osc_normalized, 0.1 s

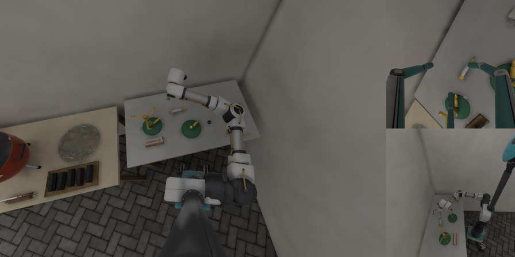R 657 172 228, 33 18 -93, -88 -29 -37, 103, tips 0 -58 200, 50 29 200, -50 29 200. Base. Camera 79 1 1029, 36 2 -93, 6 -100 0

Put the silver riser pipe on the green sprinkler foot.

[-0.024, 0.005, -0.090, -0.003, 0.021, -0.003, 0.06, 0.000, 0.027, 0.000, -0.021, -0.012, 0.000, 0.021, -0.012, 0.000, 0.000, 0.000, 0.000]
